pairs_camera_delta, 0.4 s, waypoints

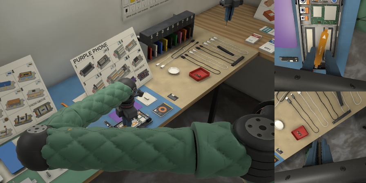R 475 -384 1550, 0 77 63, 93 -23 28, 9. L -46 148 1326, 0 77 64, 53 54 -66, 23. Base. Camera 994, 0 -77 -64

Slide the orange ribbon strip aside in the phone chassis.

R: position x=+0 y=+0 z=+0 grip=-8 | L: position x=+0 y=+3 z=+2 rotation rx=+0.1 ry=+0.0 rz=+0.0 | base forward=+0 left=+0 turn_left=+0.0
